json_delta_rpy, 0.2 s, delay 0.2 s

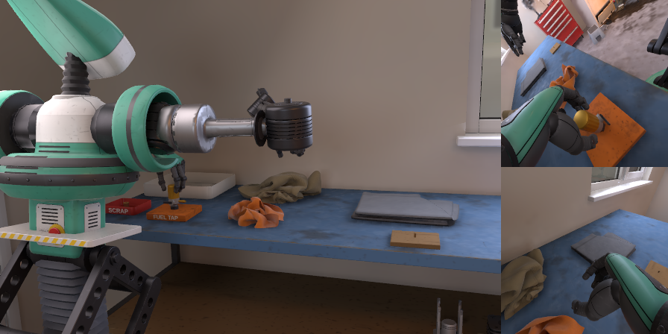R 520 -383 210, 51 28 -82, 49 -87 0, 26, tips 15 18 124, 15 75 125, 6 43 74, -10 40 66, -21 39 60. L 464 11 96, 1 -2 -100, 23 97 -2, 46, tips 15 -16 124, 23 -77 125, 7 -78 125, -10 -40 66, -21 -39 60. Base. Camera -859 -788 429, 92 36 -18, 36 -93 -4

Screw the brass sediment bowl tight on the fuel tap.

{"left": {"grip": 0.38, "thumb": {"thumb_x": 0.1, "thumb_y": -2.4, "thumb_z": 0.0}, "index": {"index_x": 0.0, "index_y": 2.4, "index_z": 0.0}, "middle": {"middle_x": 0.0, "middle_y": 2.5, "middle_z": 0.0}}}
